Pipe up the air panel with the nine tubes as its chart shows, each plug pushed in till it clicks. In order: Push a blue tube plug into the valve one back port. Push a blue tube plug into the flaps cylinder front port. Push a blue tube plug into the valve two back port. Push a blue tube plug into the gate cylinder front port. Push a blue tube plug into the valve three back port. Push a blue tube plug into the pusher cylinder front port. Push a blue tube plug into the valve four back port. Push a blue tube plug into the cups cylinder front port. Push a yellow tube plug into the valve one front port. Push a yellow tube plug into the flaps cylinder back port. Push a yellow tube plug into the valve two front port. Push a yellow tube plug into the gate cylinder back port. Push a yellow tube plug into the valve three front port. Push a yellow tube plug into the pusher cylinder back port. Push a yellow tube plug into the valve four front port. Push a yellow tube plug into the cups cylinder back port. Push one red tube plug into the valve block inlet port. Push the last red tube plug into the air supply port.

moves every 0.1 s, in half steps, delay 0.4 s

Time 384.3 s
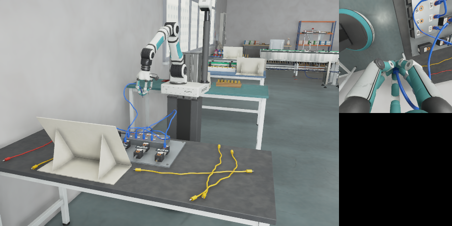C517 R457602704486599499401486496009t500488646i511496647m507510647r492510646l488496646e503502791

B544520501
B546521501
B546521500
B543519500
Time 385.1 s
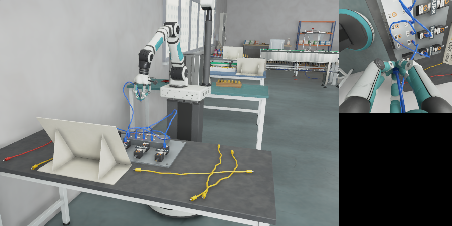C517 R457602667486599500401486496009t500488646i511496647m507510647r492510646l488496646e503502755

hold
hold
hold
hold
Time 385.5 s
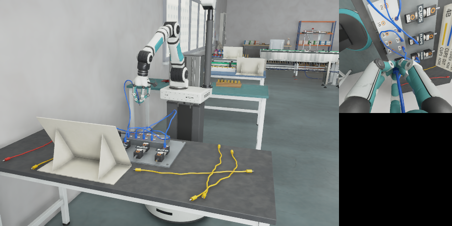C517 R457603656486599500401486496009t500488646i511496647m507510647r492510646l488496646e503502745

hold
hold
hold
R507498476501510503500
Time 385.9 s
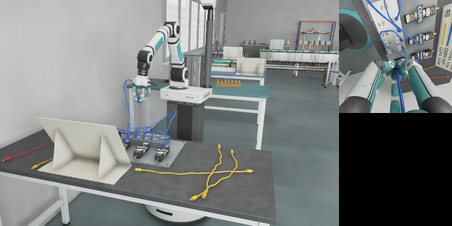C517 R457602656486599499401486496009t500488646i511496647m507510647r492510646l488496646e503502744

R516498445502522508500
R525500413505530512500
R531500395503536515500
R533510392502538517500t500518489i472509480m484477481r516479482l524508482
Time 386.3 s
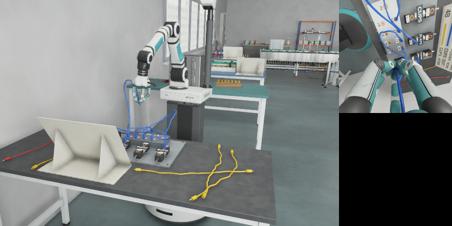C517 R457602654486599500401486499009t500488646i511496647m507510647r492510646l488496646e503503741

R530526402500536516500t500520486i470510476m482475477r518477478l527509478
R521554429499526513500t500522484i467511472m480473474r520474475l530510475
R513578459499516509500t500523483i466511471m479472472r520473474l531511474
R506588482498508503500
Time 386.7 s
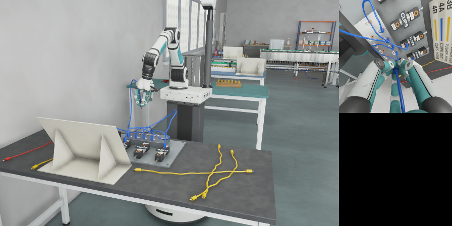C517 R463603632476597508406475524009t500488646i511496647m507510647r492510646l488496646e503516722

R499586497t500523484
R497580505
R498570503
R501562503t500521486i468510474m481474476r519476477l528509477
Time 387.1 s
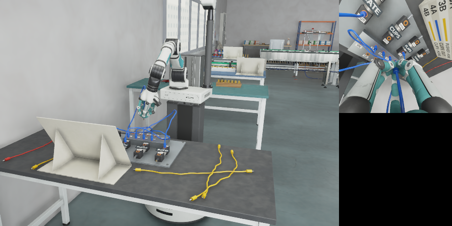C517 R467619620471595513413468537009t500488645i511497647m507510646r492510646l489496646e504530709

R501556503t500516490i474508481m485478482r515480484l523508484
R498550503
R498542503
R498522503l523508483
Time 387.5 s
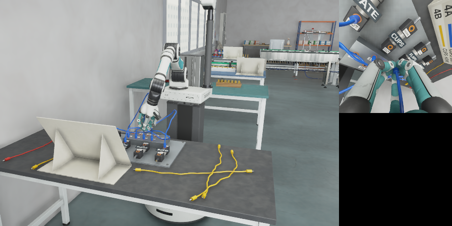C517 R466634620471595512413468537009t500488646i511497647m507510646r492510646l489496646e504535706

hold
hold
hold
hold
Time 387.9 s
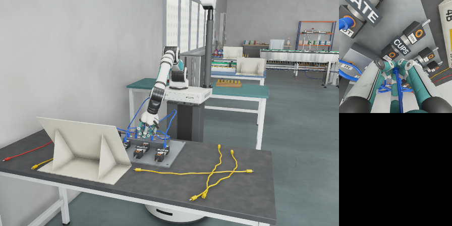C517 R466645620471595512413469537009t500488646i511496647m507510647r491510646l488496646e503540703

hold
R498514503501500491500
R498528503500500484500
R496528502498500487500
R500522504499500495500
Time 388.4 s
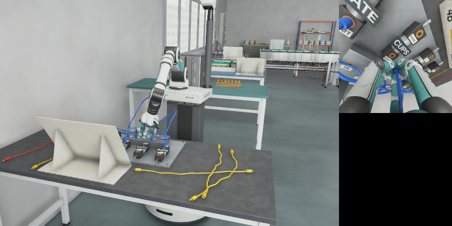C517 R466645620471595512413469537009t500488646i511496647m507510647r491510646l488496646e503540703

R500518504
R499514502
R498512503t500519487i471509478m483476479r518478480l526509480
Rt500521486i469510475m481474476r519475477l529510477
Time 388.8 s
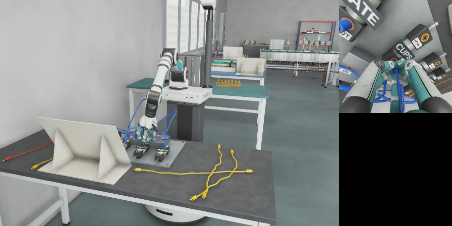C517 R466650620479597512410476537009t500488646i511496647m507510647r491510646l488496646e501543702

Rt500523483i466511471m480472472r521473473l531510473
hold
Rl531510474
R498510503t500523484
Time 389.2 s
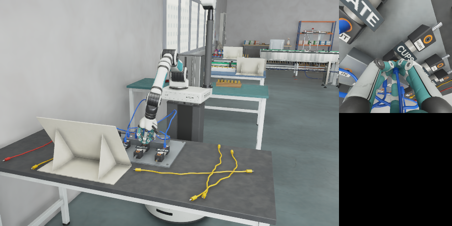C517 R466652621479597512410476537009t500488646i511497647m507510646r492510646l488496646e500544702

R498516503
R498522503
R498524503
R498518503
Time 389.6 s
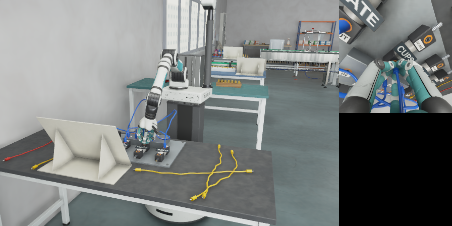C517 R466652621479597512410476537009t500489645i511497647m507511646r492510646l489496646e500544701

hold
hold
R498510503
R498502503
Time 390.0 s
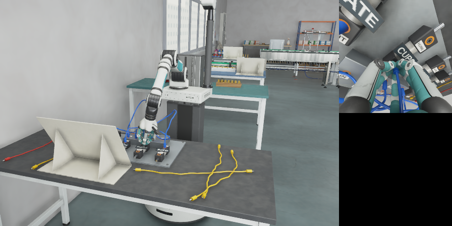C517 R467654620479597512410476537009t500489645i511497647m507511646r492510646l489496646e500545701

R498496503
R498492503
hold
Rt500521486i468510475m481474476r519476478l528510478
Rt500523484i466511471m480472473r520474474l531511474
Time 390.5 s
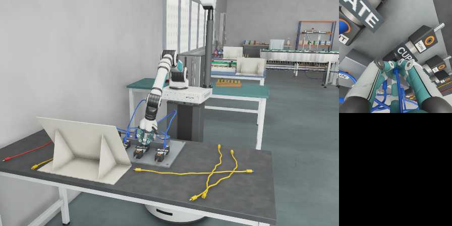C517 R466653621479597512410476537009t500489645i511497647m507510646r492510646l489496646e500545701

hold
Rt500518488i473509480m484478481r516479482l524508482
R499496502t500506497i490503495m494492495r506492495l509503495
Rt500499500i501500500m500501500r500501500l499500500
R499498502
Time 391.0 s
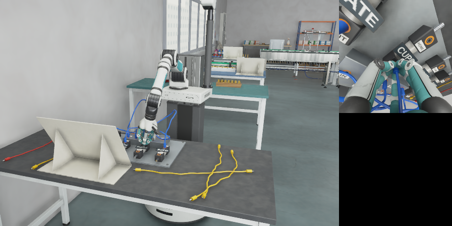C517 R466653621479597512410476537009t500488646i511497647m507510646r492510646l489496646e500544701

Rt500500499m500500499r500500499
Rt500500499i500500499m500500499r500500499l500500499
Rt500498499i502499499m502502499r499502499l498499499
R499494502t500493500i508497499m505506500r497506500l494498500
R501490503t500489500i511496499m506508500r494509500l489497500
R500480504499502497500t500492501i509497500r496507501l492498501
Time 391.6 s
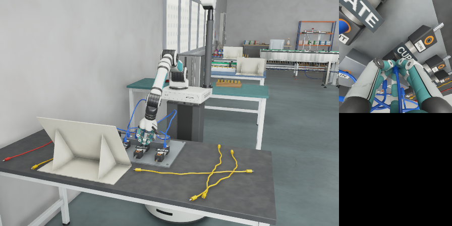C517 R466653620479597512410476537014t500486646i513496648m508512647r490512646l486495647e500544701

R500472504497506494500i504499500m503503500r498503500
R498470503490514489500m501501500r500501500l499500500
R495474504486520485500
R497478505485526482500r500500501
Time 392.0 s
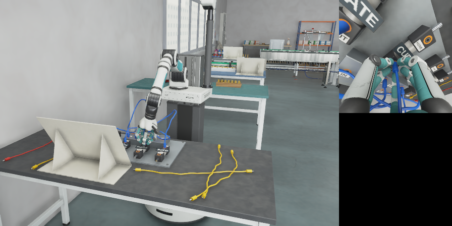C517 R467651620480597512410477538031t500476646i522493646m513519646r486519646l478493646e500543702

R498482503484530479500
R499486502484532479500
R499486502483530478500
R505484496479524476500
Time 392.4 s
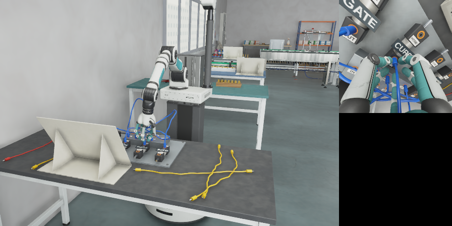C517 R466646621491599505415489552033t500475647i523493646m514520646r485520646l477493646e497538706

R511480490477518475500
R518476485477510475500
R522472478475502476500
R527468474476500477500
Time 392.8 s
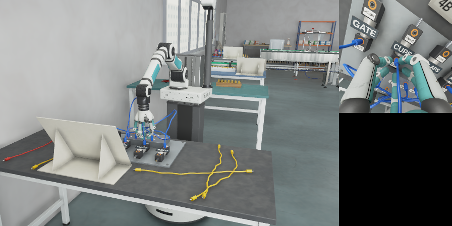C517 R467643619507599492429511569033t500475647i523493646m514520646r485520647l477493646e494533710

R527464474480500479500
R522462478486500487500
R516464484
R508476493
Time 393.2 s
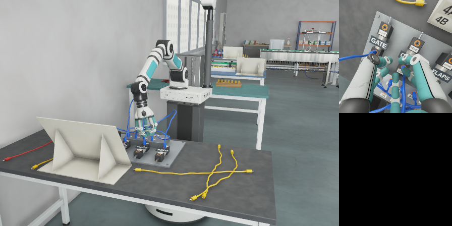C517 R473637614524594474436535568033t500475647i523493646m514520646r485520647l477493646e492530713

hold
hold
R499486502t500498500i502499500m501502500r499502500l498499500
R501472503t500495500i505498500m503505500r497505500l495498500
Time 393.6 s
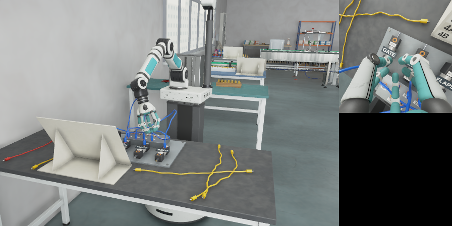C517 R477631609529591469438542566033t500475647i523493646m514520646r485520647l477493646e492528714

R501458503t500493500i508497500m505506500r496506499l492497500
R500450504t500494500r496505500
R499440502
R499438502
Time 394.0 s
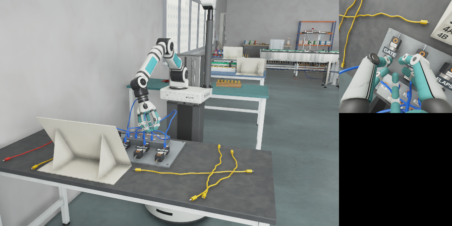C517 R477628609529591469438542566037t500473647i525492646m515521646r485521647l475492646e493527715

R498446503m500501500
R500460504
R499476502
hold
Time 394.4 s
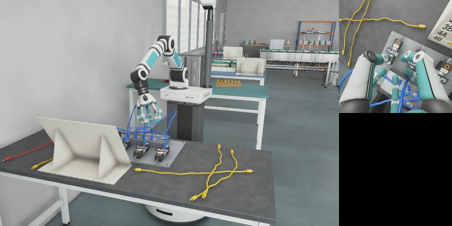C517 R477616609529591469438542566049t500467647i531490646m519526646r481526647l469490646e494523718

hold
hold
R501470503510500511500t500498500i502500500m501502500r499502500l498500500
R502442501521500519500
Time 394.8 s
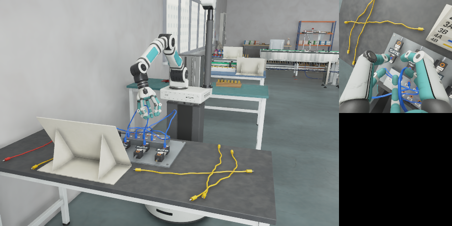C517 R477611609529591469438542566049t500467647i531490646m519526646r481526647l469490646e495521719

R503418499528500528500
R502410501529500533500
R502416501519502532500
R501438503507502527500
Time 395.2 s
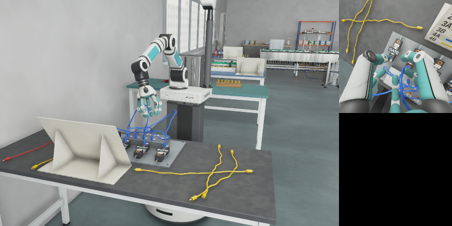C517 R477605609522595476435533569052t500466647i532490646m520528646r480527647l468490646e497522718

R500464504500500516500
hold
R498498503
hold
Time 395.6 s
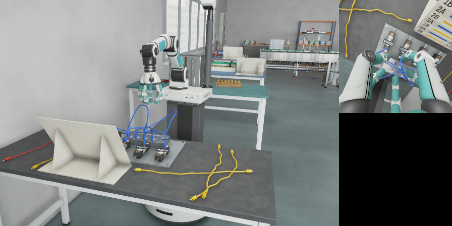C517 R477588609500599490432507573053t500465647i533490646m520528646r480528647l467490646e502523715

hold
B500505500
B501514500
B503525499
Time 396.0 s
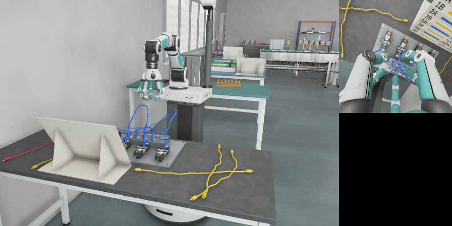C517 R477587610498599489431506573053t500465647i533490646m520528646r480528647l467490646e503523716

B504534499
B505542499
B505550499
B506556499
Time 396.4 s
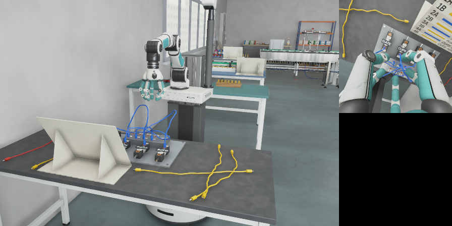C517 R481587607498599489431507573053t500465647i533490646m520528646r480528647l467490646e508523713

B506561499
B507564499
B507566498
B507567498
